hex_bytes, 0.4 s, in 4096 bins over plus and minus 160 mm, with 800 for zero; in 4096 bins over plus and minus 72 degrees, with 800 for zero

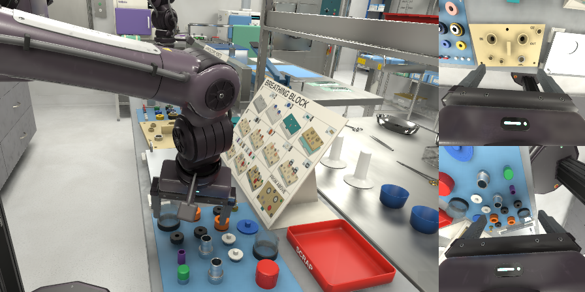R -34 355 489, -10 92 38, -100 -10 -2, 110. L -174 260 1115, 0 100 0, 27 0 -96, 110. Base. Camera 1321, 2 40 92, 100 -6 0

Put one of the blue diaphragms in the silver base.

53A7BE9567B98154E50008047FC803800800800000800800800
